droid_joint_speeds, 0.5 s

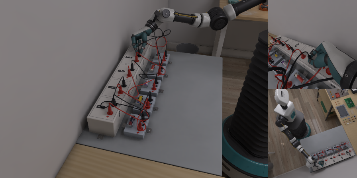R joints 54 23 52 47 -55 21, 733 -357 931, 35 64 -69, 90 -44 5, 0, tips 17 36 124, 16 56 126, 6 45 62, -10 43 56, -22 42 51. Torso joints 314. Base. Camera 1235 640 1576, -33 -70 -63, -90 44 -2

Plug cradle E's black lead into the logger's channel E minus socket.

[0.06, 0.02, -0.13, 0.16, 0.01, -0.22, 1.00, 0.000, 0.000, -0.002, 0.000, 0.000, 0.000, 0.000, 0.000, 0.000, 0.000, 0.000, 0.000, 0.000, 0.000, 0.000, 0.000, 0.000, 0.000, 0.000]
